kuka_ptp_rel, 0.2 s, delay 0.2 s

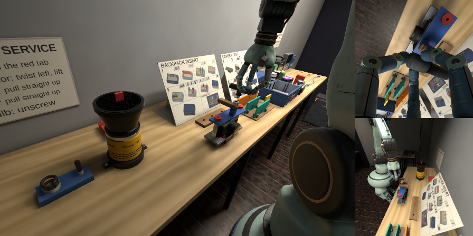R joints 49 4 114 8 57 -52, 256 -289 1067, 0 1 -100, 100 -2 0, 23, tips 0 -16 145, 18 11 146, -18 10 146. Torso joints 270. Base. Camera 35 284 1278, 59 -60 -53, -68 -73 7

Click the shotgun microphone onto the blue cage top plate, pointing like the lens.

PTP_REL {A1 -0.39, A2 0.82, A3 0.77, A4 0.11, A5 -1.65, A6 0.64}
GRIP(7.7)
